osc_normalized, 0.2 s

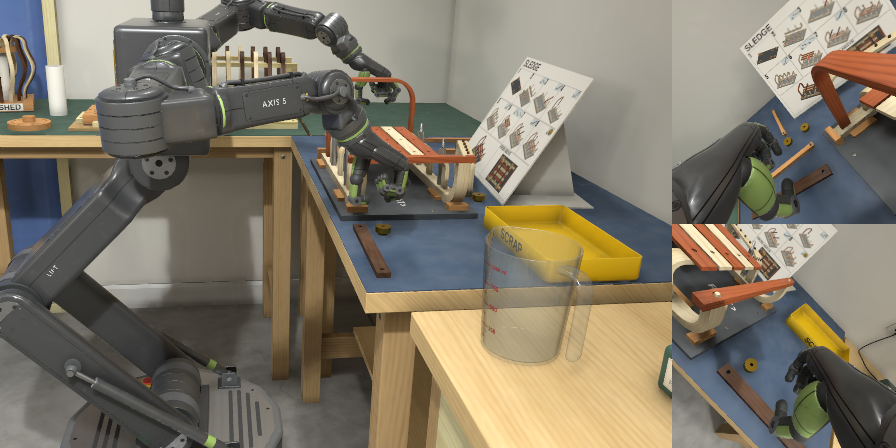R 377 -383 912, 0 0 -100, 97 23 0, 15, tips 17 25 105, 18 67 106, 6 43 72, -10 40 64, -21 39 58. L 515 281 968, 9 -2 -100, -99 8 -9, 21, tips 16 -22 106, 17 -72 107, 6 -44 74, -10 -40 66, -21 -39 59. Base. Camera 120 -1477 1264, 16 93 -33, 99 -16 4

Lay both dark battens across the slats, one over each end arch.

[-0.038, -0.056, -0.143, 0.004, 0.000, -0.172, 0.57, 0.000, 0.000, 0.000, 0.000, 0.000, 0.000, 0.000, 0.000, 0.000, 0.000, 0.000, 0.000, 0.000, 0.000, 0.000, 0.070, 0.183, -0.263, 0.017, 0.054, -0.014, 0.56, 0.000, 0.000, 0.000, 0.000, 0.000, 0.000, 0.000, 0.000, 0.000, 0.000, 0.000, 0.000, 0.000, 0.000, 0.000, 0.000, 0.000, 0.000]
